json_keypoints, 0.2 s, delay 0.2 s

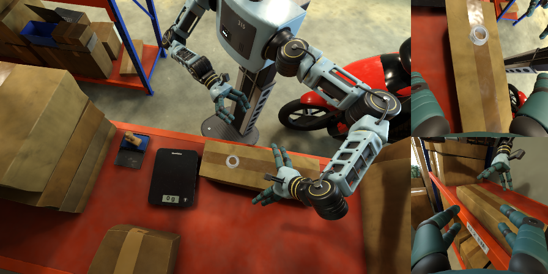R 281 251 142, -8 97 -22, 98 11 15, 67, tips 19 -41 131, 19 43 131, -19 43 131, -19 -43 131. L 339 481 132, 1 -54 -84, -77 -54 34, 112, tips 19 94 113, 19 -94 113, -19 -92 114, -19 94 113. Camera 581 489 771, -22 -33 -92, -83 56 0
{"right": {"points": [290.1, 133.9, 168.2, 238.1, 245.8, 135.5, 324.0, 255.4, 148.6], "thumb": [18.6, -40.6, 131.3], "index": [18.6, 43.0, 131.4], "middle": [-18.6, 43.0, 131.4], "ring": [-18.6, -42.9, 131.4]}, "left": {"points": [338.1, 545.3, 233.0, 288.4, 445.3, 153.8, 390.0, 516.5, 109.6], "thumb": [18.5, 93.9, 113.1], "index": [18.6, -94.4, 113.1], "middle": [-18.6, -92.3, 114.5], "ring": [-18.6, 93.6, 113.5]}}

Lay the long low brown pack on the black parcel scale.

{"right": {"points": [244.9, 224.2, 111.1, 201.9, 337.0, 76.1, 274.5, 344.5, 90.1], "thumb": [18.6, -32.7, 131.3], "index": [18.6, 36.8, 131.4], "middle": [-18.6, 36.8, 131.4], "ring": [-18.6, -36.7, 131.4]}, "left": {"points": [338.0, 545.0, 232.9, 288.3, 444.9, 153.9, 389.9, 516.2, 109.6], "thumb": [18.5, 94.2, 112.8], "index": [18.6, -93.8, 113.5], "middle": [-18.6, -94.5, 112.4], "ring": [-18.6, 94.4, 112.6]}}
